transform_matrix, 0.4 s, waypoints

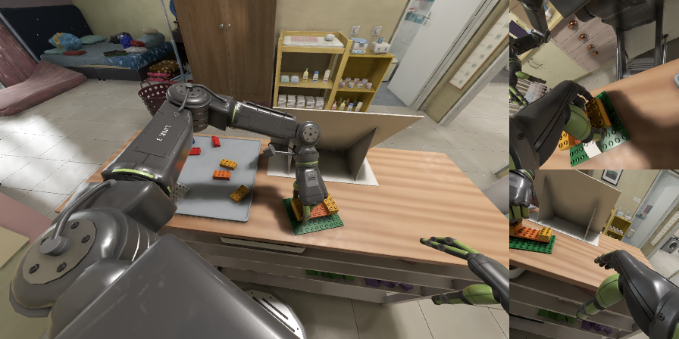R 391 -242 72, 15 39 -91, 91 31 29, 96, tips 15 -12 123, 21 106 124, 4 106 125, -13 107 122, -28 104 102. L 389 75 48, 1 0 -100, 72 70 0, 40, tips 14 -9 124, 14 -83 125, 7 -45 63, -10 -43 56, -22 -42 51. Base. Head 33 47. Camera 87 42 508, 57 38 -73, 55 -84 0
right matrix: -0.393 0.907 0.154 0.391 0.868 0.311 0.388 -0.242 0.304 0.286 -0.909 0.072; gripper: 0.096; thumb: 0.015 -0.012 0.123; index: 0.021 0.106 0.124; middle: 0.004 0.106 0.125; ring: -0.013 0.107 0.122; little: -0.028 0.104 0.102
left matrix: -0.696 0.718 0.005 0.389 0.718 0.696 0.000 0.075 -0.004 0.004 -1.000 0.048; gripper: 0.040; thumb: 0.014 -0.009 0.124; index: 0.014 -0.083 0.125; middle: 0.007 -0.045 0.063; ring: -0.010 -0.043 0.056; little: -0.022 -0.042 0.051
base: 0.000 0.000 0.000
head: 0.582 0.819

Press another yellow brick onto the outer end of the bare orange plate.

right matrix: -0.393 0.907 0.153 0.392 0.868 0.311 0.386 -0.242 0.302 0.285 -0.910 0.071
left matrix: -0.696 0.718 0.007 0.389 0.718 0.696 -0.002 0.077 -0.006 0.003 -1.000 0.057; gripper: 0.052; thumb: 0.015 -0.001 0.124; index: 0.014 -0.092 0.125; middle: 0.007 -0.044 0.069; ring: -0.010 -0.041 0.060; little: -0.022 -0.040 0.054
